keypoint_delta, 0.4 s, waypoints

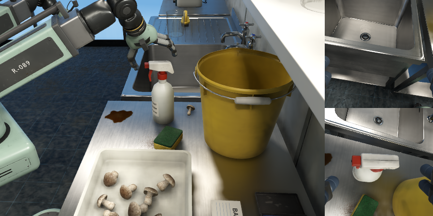R -36 375 871, 28 82 50, 92 -37 9, 110, tips 0 -64 145, 12 63 146, -12 63 146. L -339 432 1297, 75 66 -3, 3 -7 -100, 126, tips 0 75 145, 12 -74 147, -12 -74 147. Camera 1535, -1 54 84, 100 3 0

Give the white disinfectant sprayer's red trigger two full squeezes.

R517557528514495501485507500t500511501i500492501m500492501 L500500500
